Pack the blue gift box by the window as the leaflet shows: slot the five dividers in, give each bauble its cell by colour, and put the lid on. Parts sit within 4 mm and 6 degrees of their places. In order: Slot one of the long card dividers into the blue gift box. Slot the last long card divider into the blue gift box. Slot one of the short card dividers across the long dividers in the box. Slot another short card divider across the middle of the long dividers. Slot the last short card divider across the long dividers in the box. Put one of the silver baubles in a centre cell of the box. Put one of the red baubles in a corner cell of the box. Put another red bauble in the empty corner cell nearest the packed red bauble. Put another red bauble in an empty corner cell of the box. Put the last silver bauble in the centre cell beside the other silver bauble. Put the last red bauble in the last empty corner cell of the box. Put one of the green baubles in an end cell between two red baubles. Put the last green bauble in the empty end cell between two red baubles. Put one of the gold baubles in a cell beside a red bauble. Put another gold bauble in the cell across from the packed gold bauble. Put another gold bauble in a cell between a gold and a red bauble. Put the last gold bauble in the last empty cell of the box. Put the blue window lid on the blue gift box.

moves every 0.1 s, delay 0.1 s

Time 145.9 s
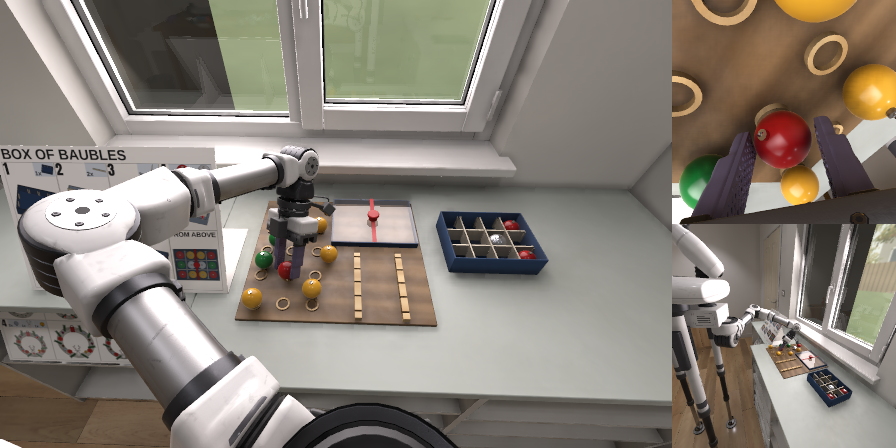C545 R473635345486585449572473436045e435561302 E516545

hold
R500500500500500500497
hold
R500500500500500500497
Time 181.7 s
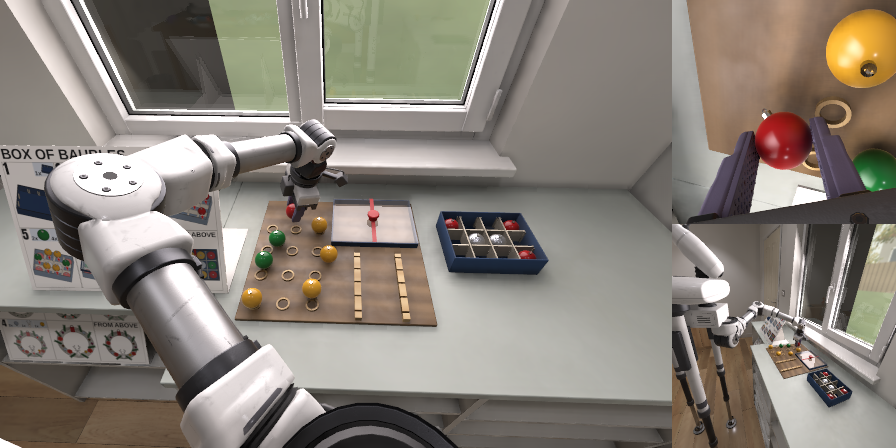C545 R473632388477595519534526409039e439554304 E516545

R503500488509498485500
R503500488509497485500
R503500490508497485500
R502500493507497486500
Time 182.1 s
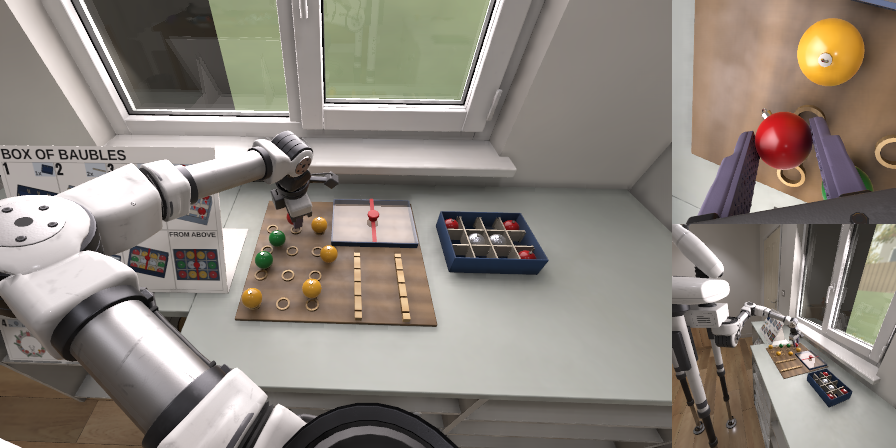C545 R475632383497595531543529415039e428558291 E516545

R501502495506498488500
R501504497505499490500
R501507499504499493500
R500508500502499496500
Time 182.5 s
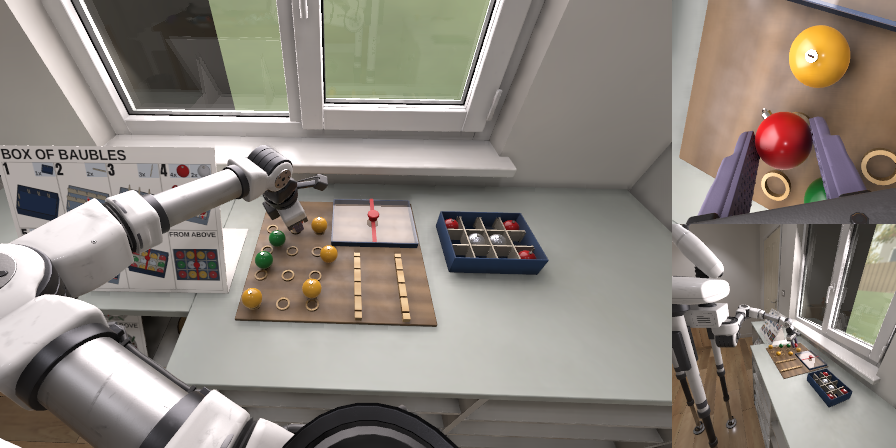C545 R475633382510592538550529418039e423564283 E516545

R500508500501500498500
hold
hold
R500500500
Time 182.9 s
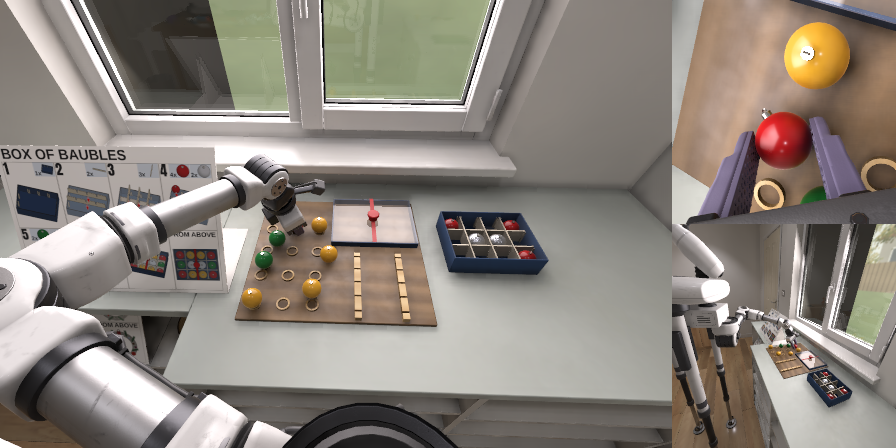C545 R475635382512591539550528418039e422566283 E516545

hold
R500500500500500500512
hold
hold
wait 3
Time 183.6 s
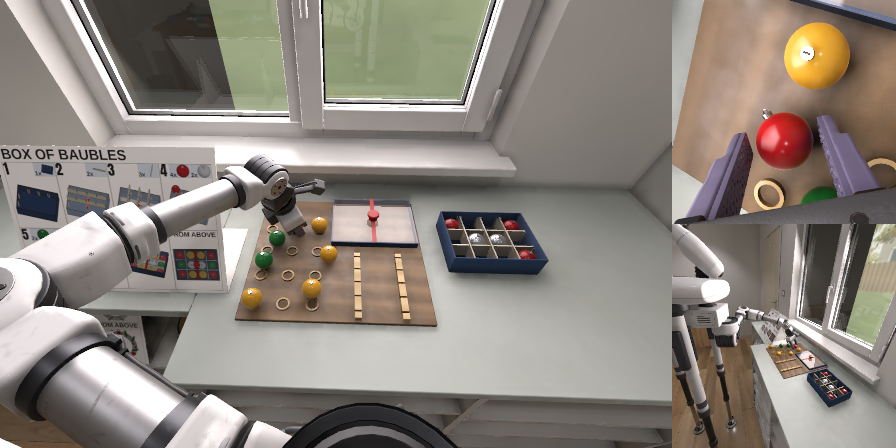C545 R475635382512591539550528418051e422566283 E516545

R500499499
R499493497
R498486494
R498483493499500501500
R499484494497500502500
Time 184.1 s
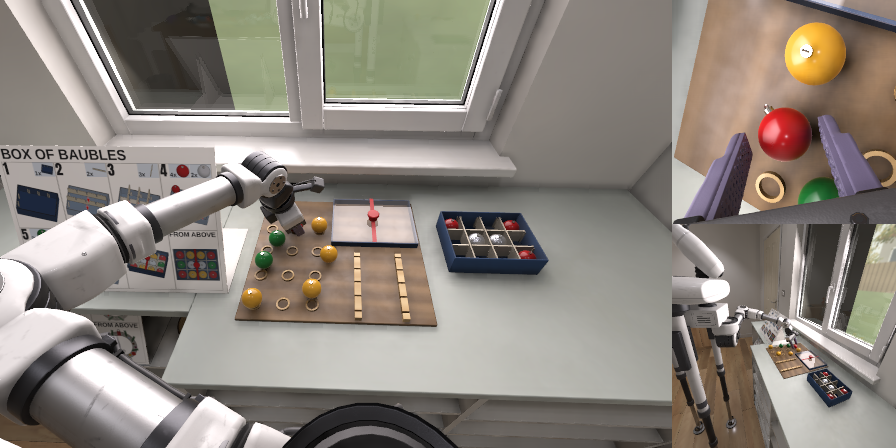C545 R475632381512591539551528419051e422564281 E516545

R500490497492499504500
R501496501488499506500
R502498503486499508500
R502499504485499509500
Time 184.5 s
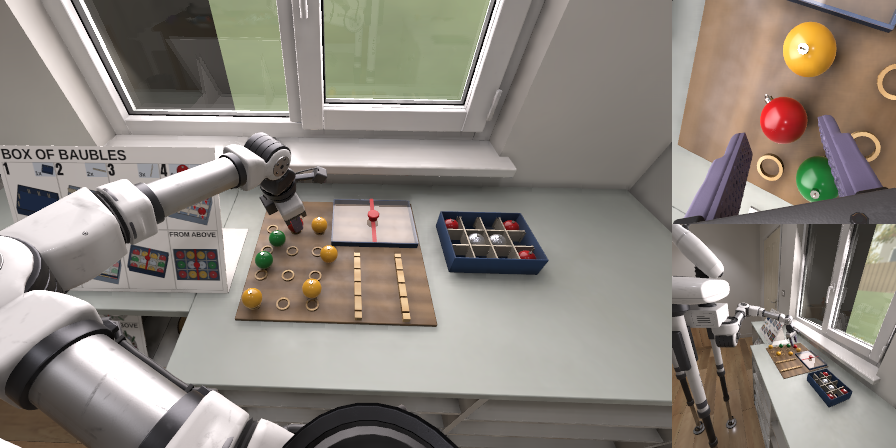C545 R475628380505596527549521416051e427557289 E516545

R502499504484499510500
R503499504484499510500
R503499504484499509500
R502500504484499509500
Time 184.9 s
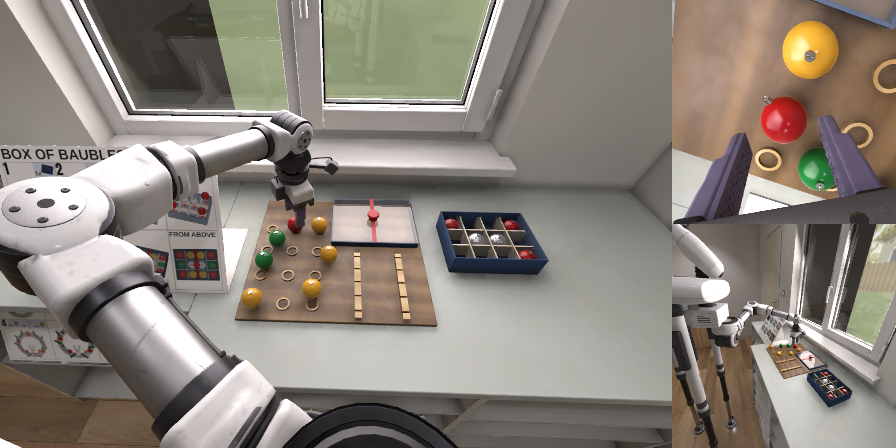C545 R476627381490599504549508413051e438554303 E516545

R502501504484499510500
R502501504485499510500
R502501503488499508500
R502500502490499506500
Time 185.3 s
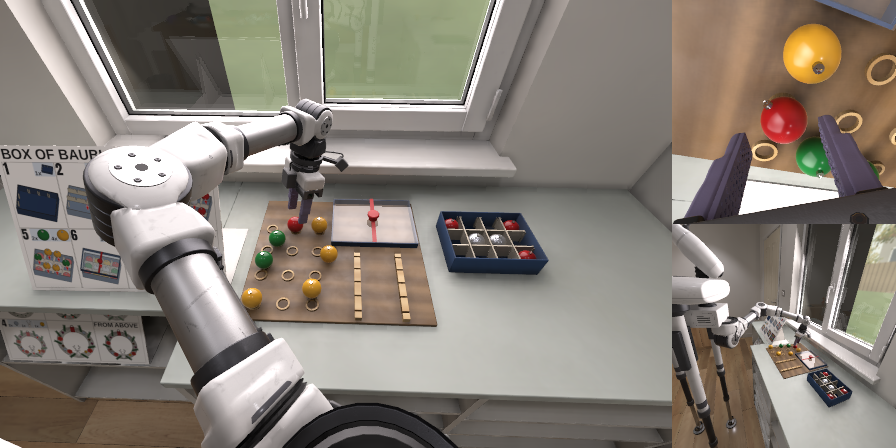C545 R476627383477595481550495413051e451555316 E516545

R501500501493500504500
R501501501496500503500
R500501501498500502500
hold
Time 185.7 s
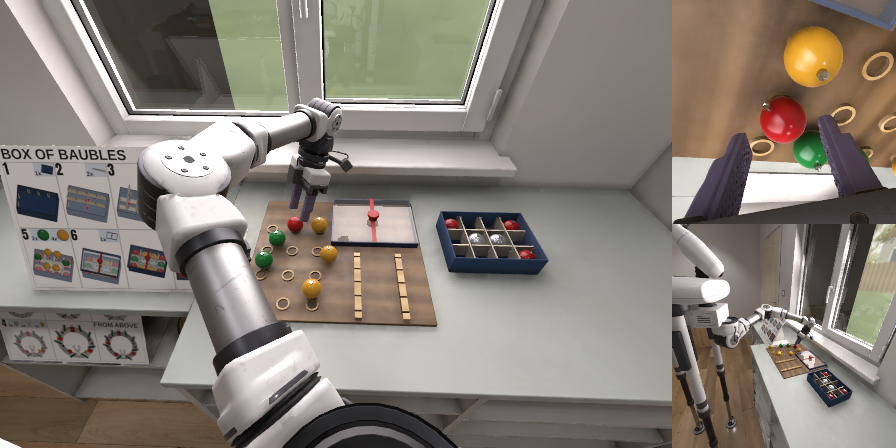C545 R477628383472592472551489414051e456557320 E516545

hold
hold
R498505498
R496510496
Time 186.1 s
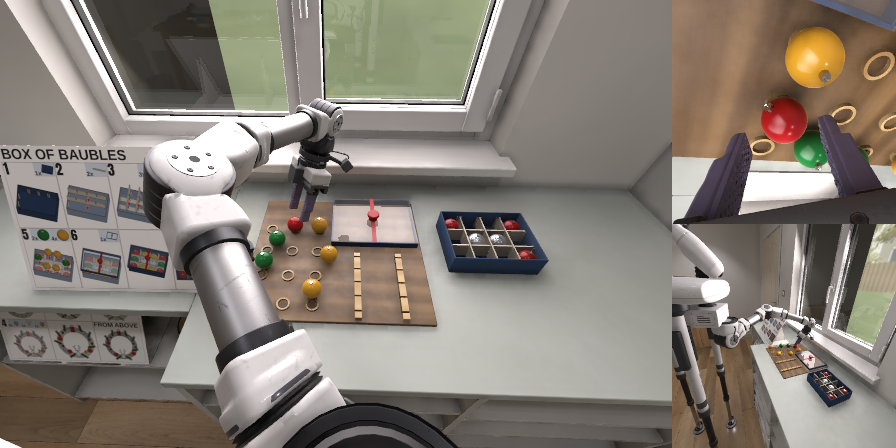C545 R477628383471592472551489414051e455557320 E516545

R495514495
R495515496
R496513496
R497509497
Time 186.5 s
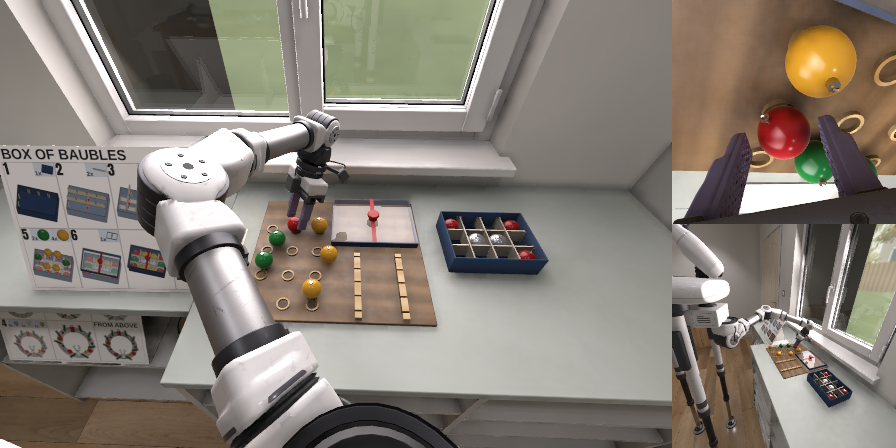C545 R475634381472592472551489414051e453560319 E516545

hold
hold
R500500500500500500497
R500500500500500500496
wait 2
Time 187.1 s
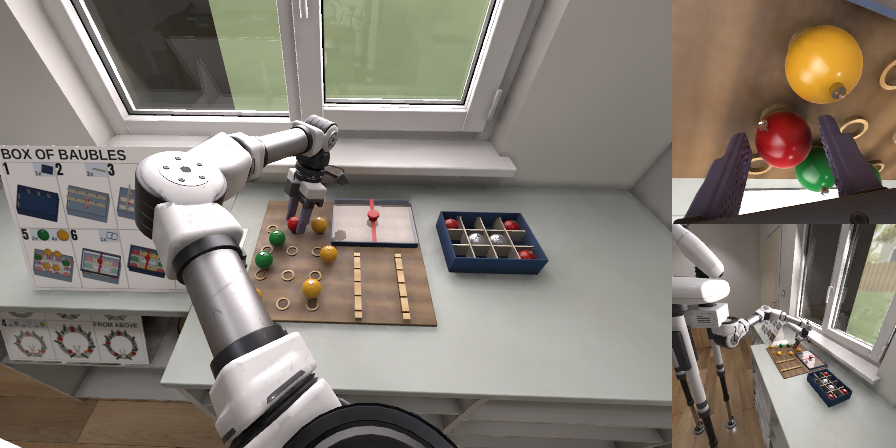C545 R474635381472592472551489414051e453560319 E516545

R500500500500500500497
hold
R500500500500500500497
hold
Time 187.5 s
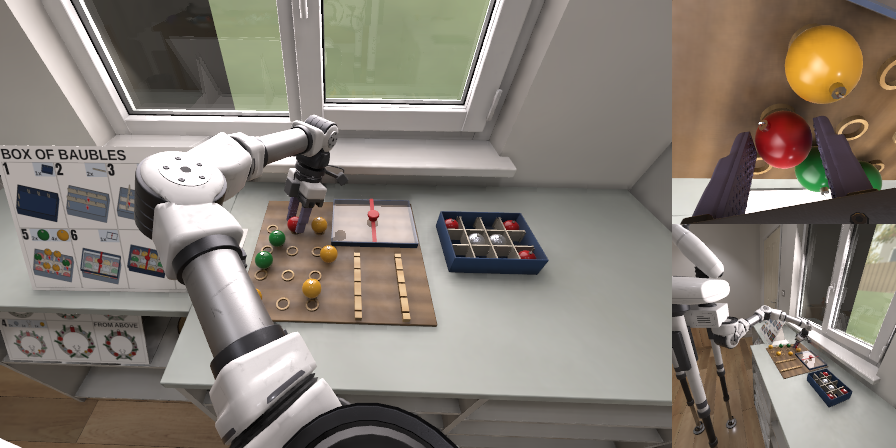C545 R474635381472592472551489414041e453560319 E516545

R500500500500500500497
hold
hold
R500500500500500500497
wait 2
R500491500501500500500
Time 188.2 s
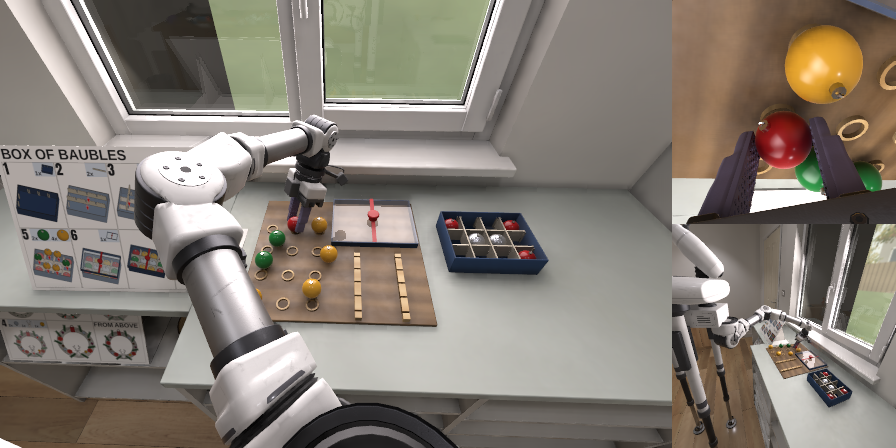C545 R474635381472592472551489414039e453560319 E516545

R500483500502499499500
R500481498506498497500
R500485495511498495500
R499489489514497493500
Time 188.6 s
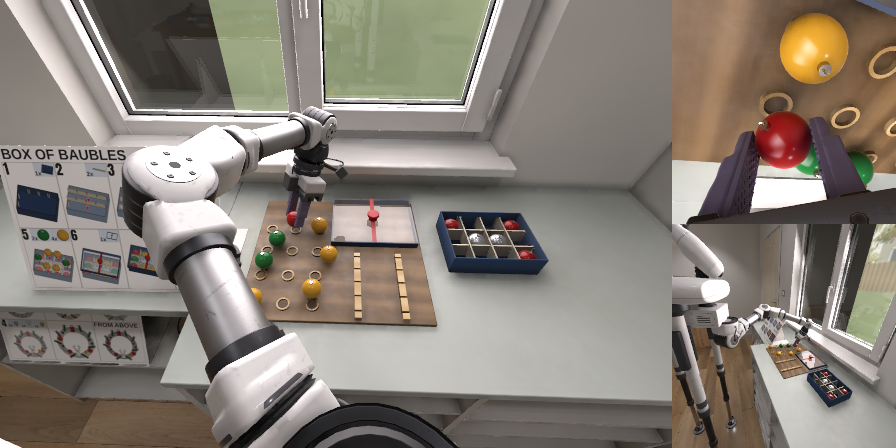C545 R474629381475594478552494415039e448555313 E516545

R500494482516497492500
R500498476517496492500e462496455
R500500471516496492500e459509451
R499500468516496491500e461512447
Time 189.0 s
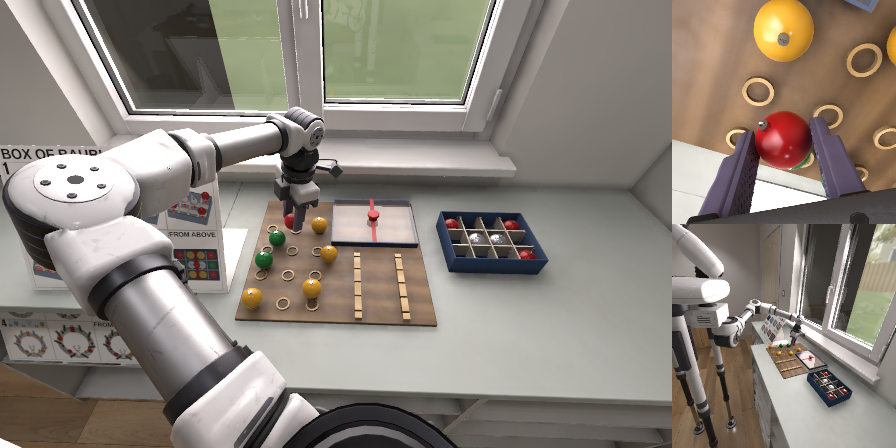C545 R474627372486599500556508418039e432553294 E516545

R499500467516496490500
R499500467516496490500
R499500469515497490500
R500501472515497490500
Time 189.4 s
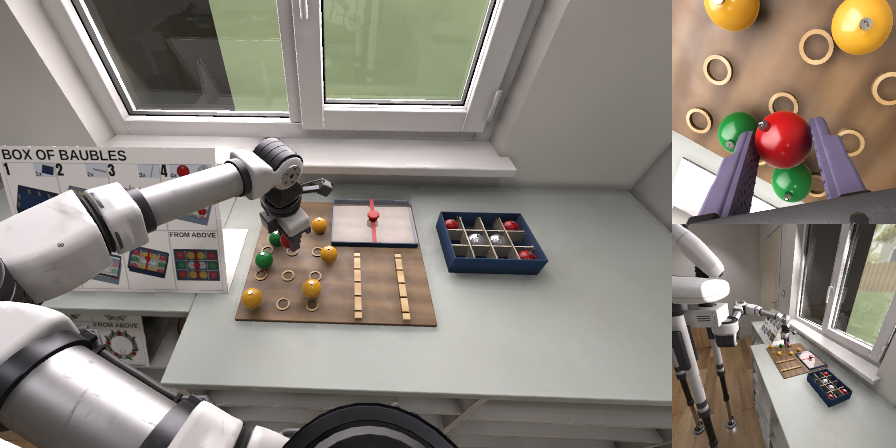C545 R474627358499597524563519425039e419557269 E516545

R500502475515496490500
R500505482514497491500
R500508488512498492500
R500514494508498493500
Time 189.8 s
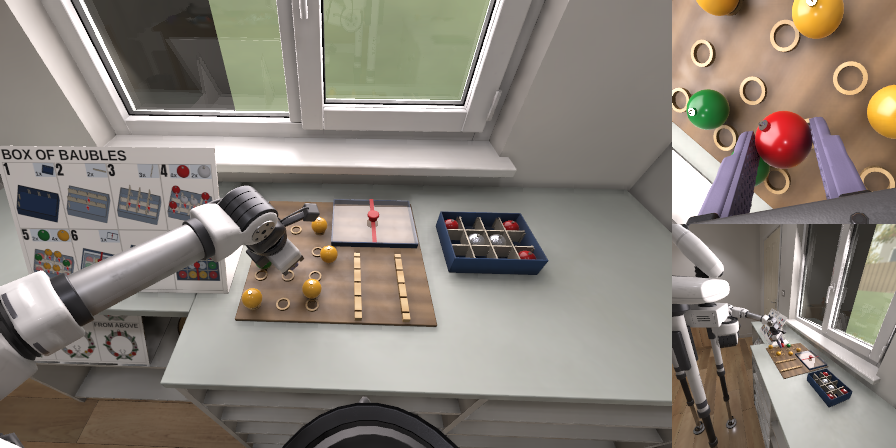C545 R474628348511589544569525432039e414566248 E516545

R500517498506499495500
R501515500
R500511500
hold
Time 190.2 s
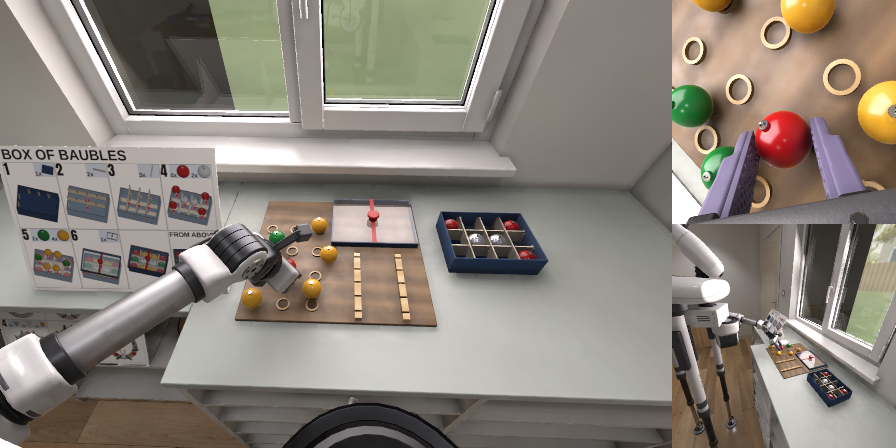C545 R474634347515585551572526435039e414573243 E516545

hold
hold
R500500500500499500512
hold
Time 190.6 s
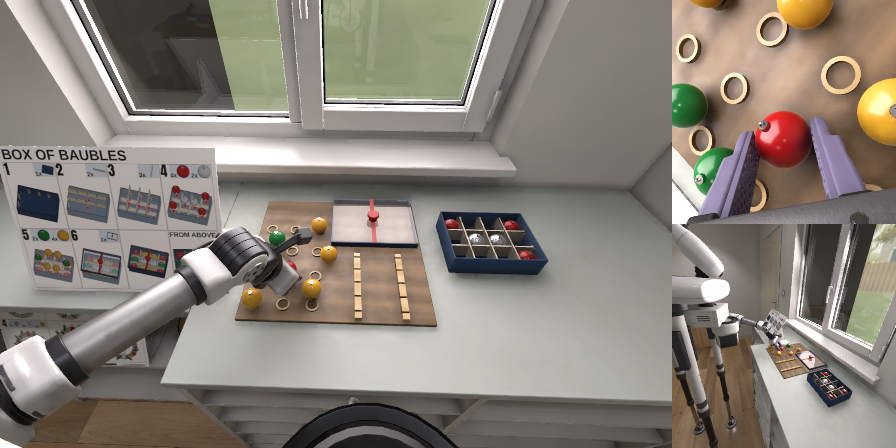C545 R474635347515585551572526436039e413574244 E516545

R500501500500500500500
hold
R500500500
hold
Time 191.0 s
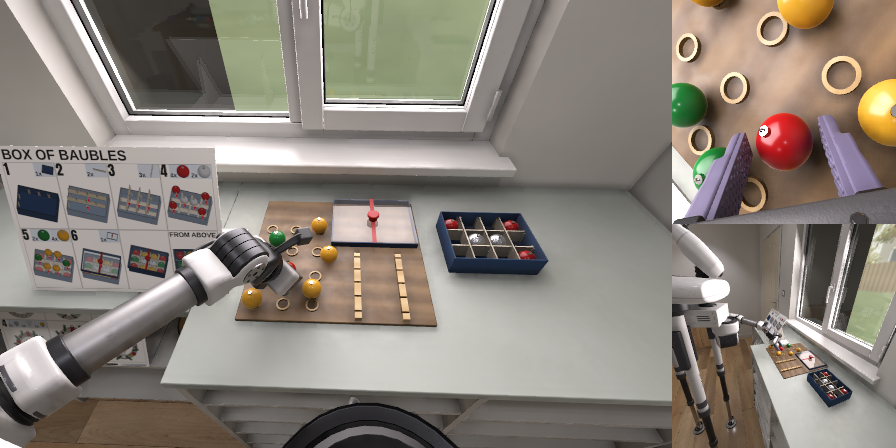C545 R474636347515585551572526436051e413574244 E516545

R499496498
R498490494
R498486491499500500497
R498484490498500501500
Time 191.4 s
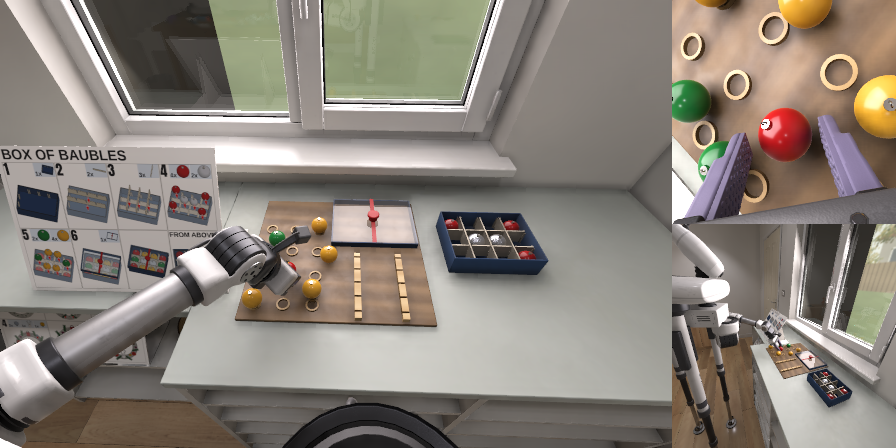C545 R473632345515585551572526436051e414571241 E516545

R498487493495500502500
R499492498491500503500
R500496502487500504497
R501497503485500505500
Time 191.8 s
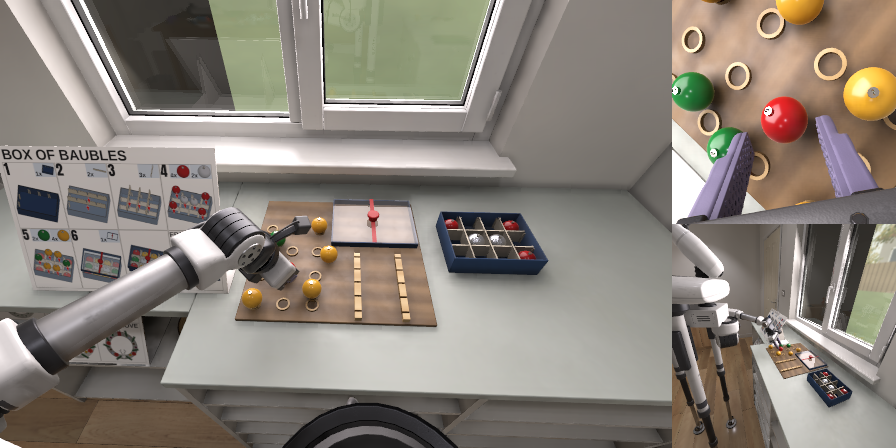C545 R473628343511591540571521433045e415563246 E516545

R502496504484500506497
R502496504483499506500
R502497504483499506497
R501497504483500506500
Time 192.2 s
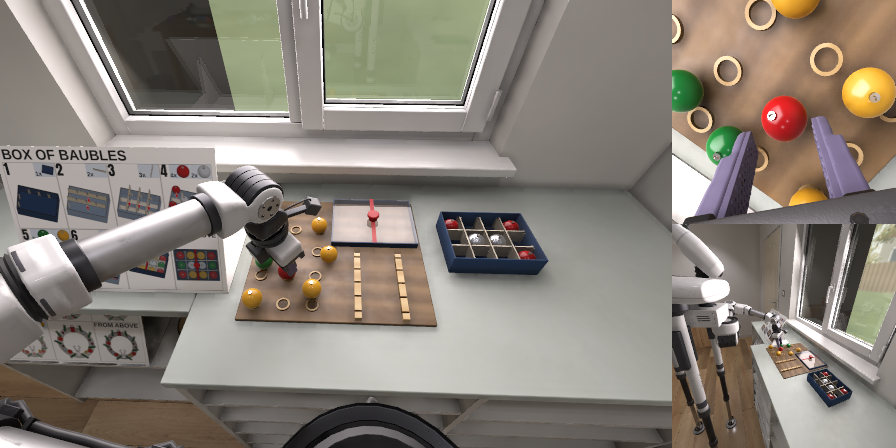C545 R473626345502599516570510429039e419554264 E516545

R501497505483500506497e513493540
R502498506483500506500e512504541
R502499506483500506497e513508541
R502499505483499507500e516503539
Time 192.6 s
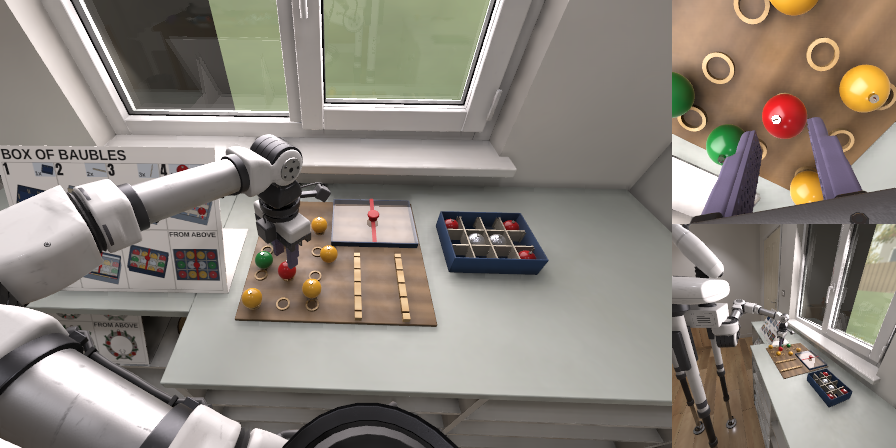C545 R474625347494599490570498428033e424553281 E516545

R502499505483499507497e519499537
R503499506484500506500
R503500506484500506497e523497534
R502500506484500506500e525496533
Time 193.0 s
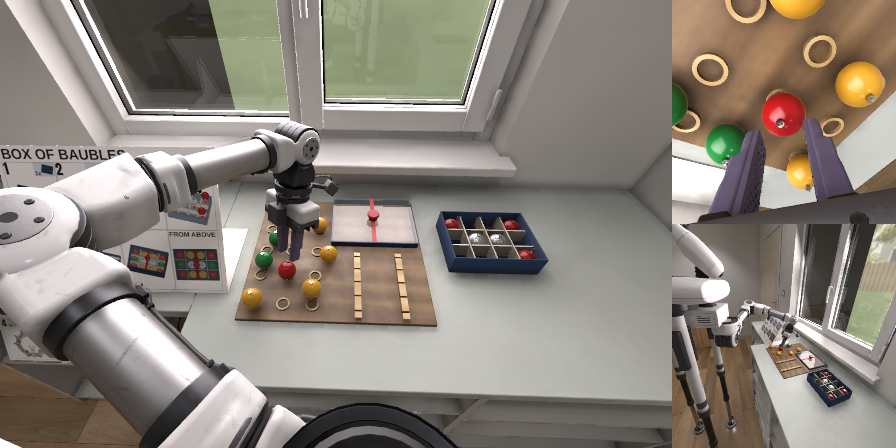C545 R475625350485593466571487431027e434553297 E516545

R502500506486500505497
R501501505488500505500
R501501503491500504497
R501501502494500502500
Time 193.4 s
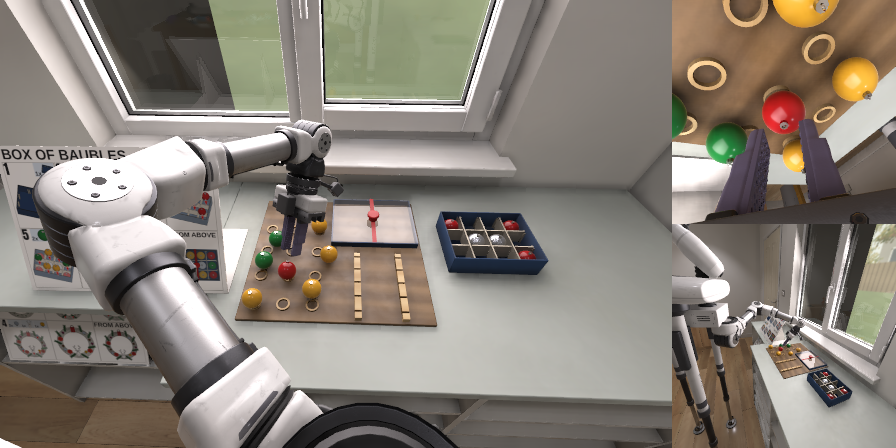C545 R476625352478584450572479434021e442555307 E516545

R500501501497500501500
R500500501
hold
hold
R499501498502500499494
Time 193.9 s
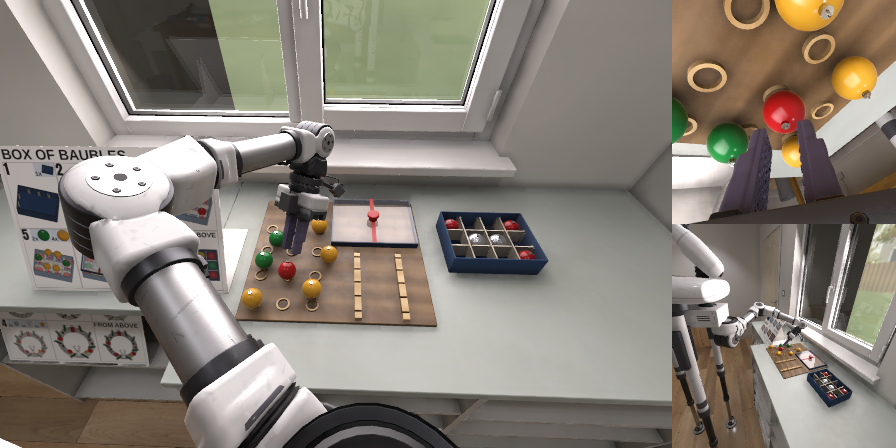C545 R476625352478582447572478435021e443555309 E516545

R498503496504499497500
R497504495506499496500
R497506495507500495500
R497506495506500496500
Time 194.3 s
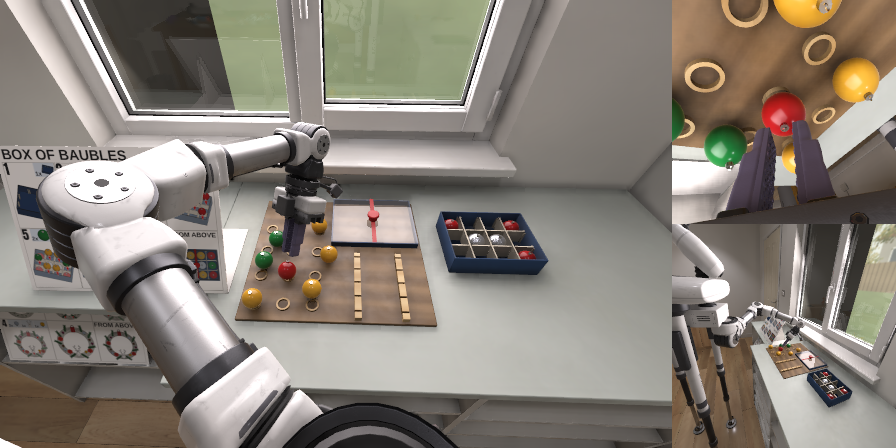C545 R475626351481585452572479434015e439555305 E516545

R498506495504499497500
R499507496502499498500
R499507497
R499505498
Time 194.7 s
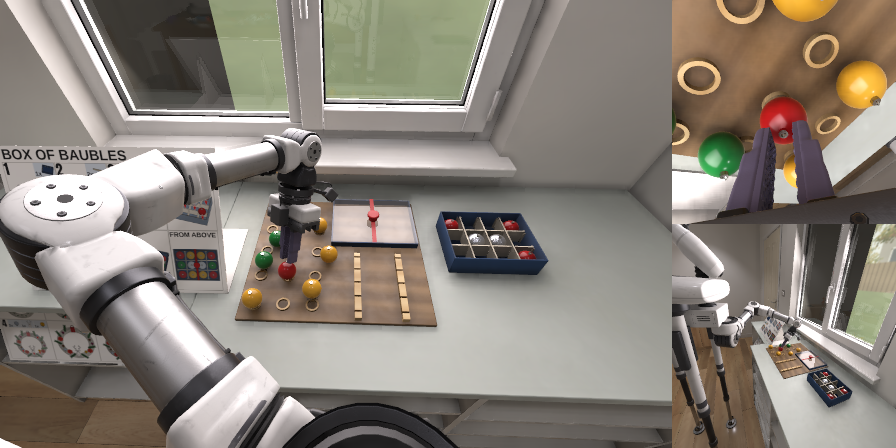C545 R474629349486589457572480433015e435556300 E516545

hold
hold
R500499500500500500492
hold
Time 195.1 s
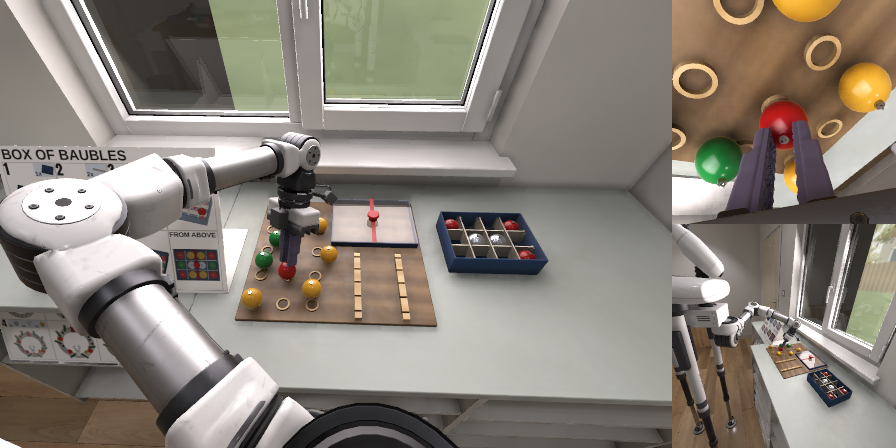C545 R474630348486589457572480433015e435556300 E516545

R500500500
hold
hold
hold
R500492500
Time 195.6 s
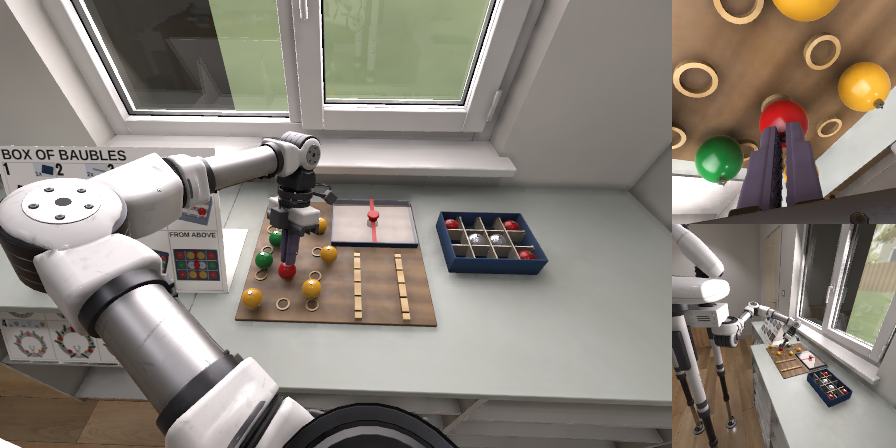C545 R474630348486589457572480433005e435556300 E516545

R500483500501499500500
R504477500504496501500
R511476500506493502500
R525479501507490502500
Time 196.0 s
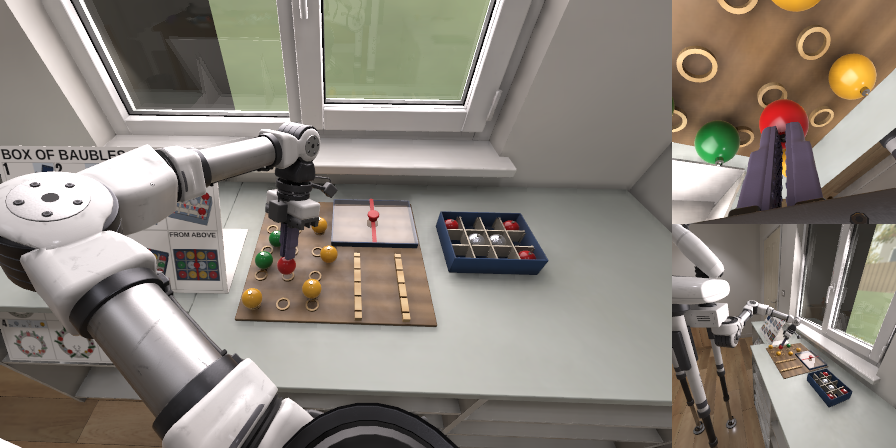C545 R475623348486591460575483436005e435550297 E516545

R539484503508489502500
R548489504508489502500e512495512
R551491505508490501500e513503517
R552492505507491500500e517502520
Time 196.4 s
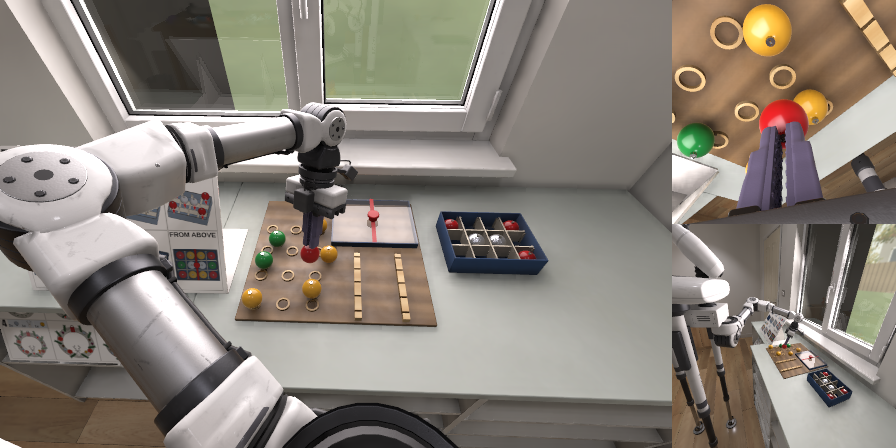C545 R493616350489594469584492447005e440547302 E516545

R552492505506492500500e520499521
R551493504505493500500e520507524
R551493505505493500500e522508524
R551493505505492500500
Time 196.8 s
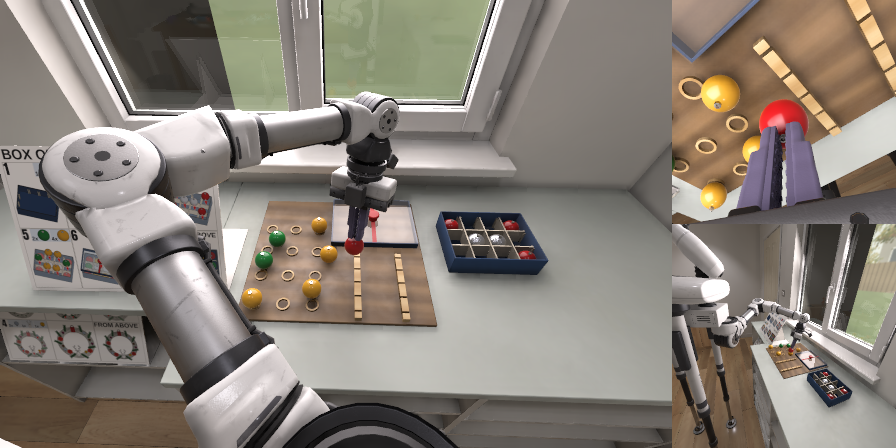C545 R515613351492597476590497457005e449549312 E516545

R551493505505492500500
R552493505505493499500e530506523
R551493505505493499500e530509522
R551493505506492499500e534501518
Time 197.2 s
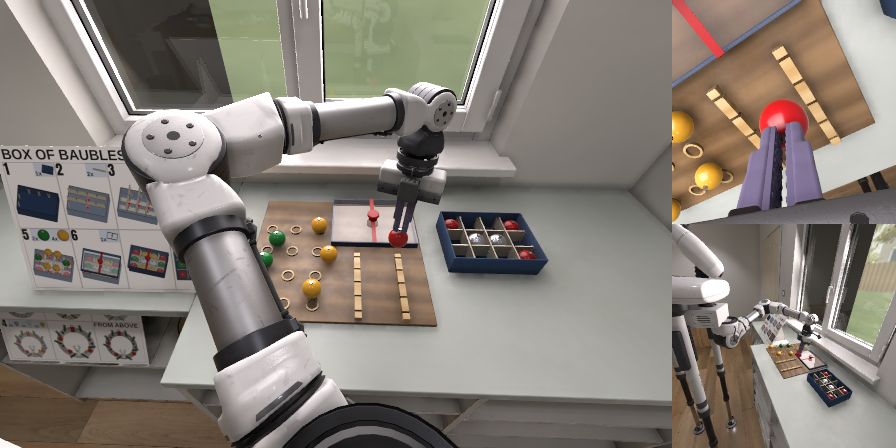C545 R538609353494598482594500467005e463550321 E516545

R552493504506491499500
R551494504507490499500e535501515
R549496504507489499500e534507515
R540501503507489498500e527506511
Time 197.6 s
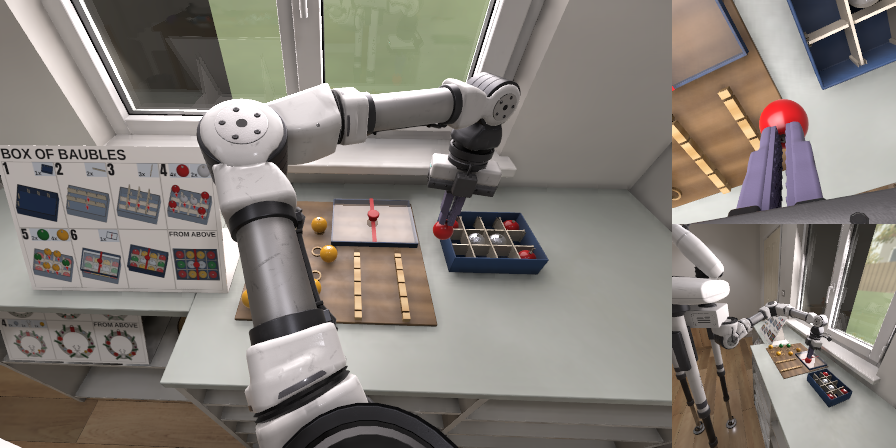C545 R560606355497600491598501481005e479550328 E516545

R529507502507490498500e517501505
R515515501505492498500
R506521500503495498500
R501520500
